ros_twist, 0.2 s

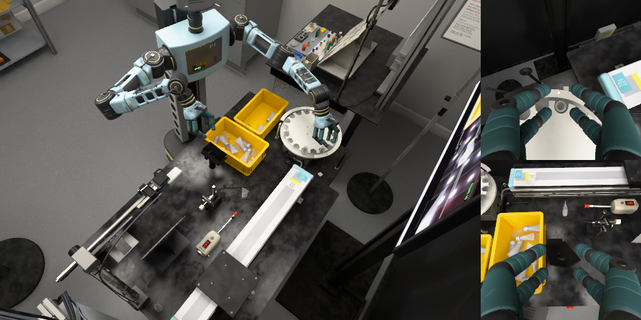R 468 -231 1065, 55 15 -82, 26 -97 0, 36, tips 19 -26 131, 19 26 131, -19 26 131, -19 -26 131. L 761 208 981, 56 -2 -83, -10 -99 -4, 25, tips 19 20 131, 19 -21 131, -19 -20 131, -19 20 131. Base. Camera 1145 -636 2110, -39 35 -85, 60 80 5

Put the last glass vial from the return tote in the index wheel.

right_twist: {linear: {x: 0.000, y: 0.000, z: 0.000}, angular: {x: 0.00, y: 0.00, z: 0.00}}
right_gripper: {position: 0.036}
right_thumb: {thumb_x: 0.000, thumb_y: 0.000, thumb_z: 0.000}
right_index: {index_x: 0.000, index_y: 0.000, index_z: 0.000}
right_middle: {middle_x: 0.000, middle_y: 0.000, middle_z: 0.000}
right_ring: {ring_x: 0.000, ring_y: 0.000, ring_z: 0.000}
left_twist: {linear: {x: -0.117, y: -0.042, z: 0.021}, angular: {x: 0.78, y: 0.23, z: -1.19}}
left_gripper: {position: 0.028}
left_thumb: {thumb_x: 0.000, thumb_y: 0.008, thumb_z: 0.000}
left_index: {index_x: 0.000, index_y: -0.011, index_z: 0.000}
left_middle: {middle_x: 0.000, middle_y: -0.007, middle_z: 0.000}
left_ring: {ring_x: 0.000, ring_y: 0.006, ring_z: 0.000}
cmd_vel: {linear: {x: 0.000, y: 0.000}, angular: {z: 0.00}}
